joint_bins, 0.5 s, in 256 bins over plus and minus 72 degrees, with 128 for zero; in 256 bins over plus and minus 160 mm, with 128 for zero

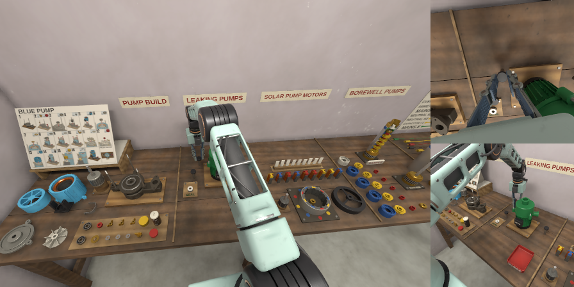R joints -7 68 1 54 -2 59 4, 687 80 81, 0 -1 -100, 7 -100 1, 25. Torso joints 436. Base. Camera 3 119 779, 73 -14 -66, -19 -98 0

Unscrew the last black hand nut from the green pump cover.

127 130 127 126 130 128 136 37 128 128 128 128
